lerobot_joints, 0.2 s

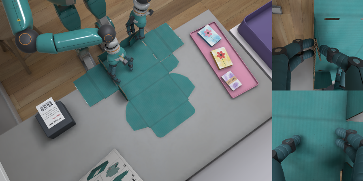R joints 74 35 -68 93 -136 78 -25, 557 -56 842, 47 1 -88, 15 -99 7, 65, tips 0 -41 145, 12 41 147, -12 42 147. L joints 65 49 -55 112 -110 79 72, 439 81 877, 14 -27 -95, 99 4 14, 9, tips 0 12 141, 12 -14 143, -12 -14 143. Torso joints 474. Base. Camera 933 -256 1948, -24 17 -96, 56 83 1
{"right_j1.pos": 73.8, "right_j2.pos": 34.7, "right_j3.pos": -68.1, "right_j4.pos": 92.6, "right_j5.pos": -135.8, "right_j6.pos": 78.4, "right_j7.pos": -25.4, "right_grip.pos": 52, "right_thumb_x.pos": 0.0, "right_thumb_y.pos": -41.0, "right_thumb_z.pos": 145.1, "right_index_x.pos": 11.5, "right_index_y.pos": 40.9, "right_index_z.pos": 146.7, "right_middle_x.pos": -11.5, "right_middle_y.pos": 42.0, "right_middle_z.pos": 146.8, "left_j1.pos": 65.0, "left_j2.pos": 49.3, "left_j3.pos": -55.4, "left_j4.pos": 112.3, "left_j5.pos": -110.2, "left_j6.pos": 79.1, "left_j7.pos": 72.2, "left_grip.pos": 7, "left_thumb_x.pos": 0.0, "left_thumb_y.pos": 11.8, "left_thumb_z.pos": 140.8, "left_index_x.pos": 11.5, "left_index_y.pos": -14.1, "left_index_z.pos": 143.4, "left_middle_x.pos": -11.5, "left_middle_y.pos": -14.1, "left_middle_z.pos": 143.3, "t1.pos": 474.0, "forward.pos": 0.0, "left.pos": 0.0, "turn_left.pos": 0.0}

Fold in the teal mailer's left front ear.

{"right_j1.pos": 73.7, "right_j2.pos": 33.5, "right_j3.pos": -69.3, "right_j4.pos": 90.5, "right_j5.pos": -136.3, "right_j6.pos": 78.4, "right_j7.pos": -25.6, "right_grip.pos": 62, "right_thumb_x.pos": 0.0, "right_thumb_y.pos": -53.9, "right_thumb_z.pos": 146.1, "right_index_x.pos": 11.5, "right_index_y.pos": 41.3, "right_index_z.pos": 146.8, "right_middle_x.pos": -11.5, "right_middle_y.pos": 44.2, "right_middle_z.pos": 147.5, "left_j1.pos": 65.5, "left_j2.pos": 48.5, "left_j3.pos": -55.5, "left_j4.pos": 111.6, "left_j5.pos": -110.3, "left_j6.pos": 79.4, "left_j7.pos": 72.9, "left_grip.pos": 5, "left_thumb_x.pos": 0.0, "left_thumb_y.pos": 11.8, "left_thumb_z.pos": 142.8, "left_index_x.pos": 11.5, "left_index_y.pos": -11.1, "left_index_z.pos": 144.4, "left_middle_x.pos": -11.5, "left_middle_y.pos": -12.1, "left_middle_z.pos": 144.3, "t1.pos": 472.8, "forward.pos": 0.0, "left.pos": 0.0, "turn_left.pos": 0.0}
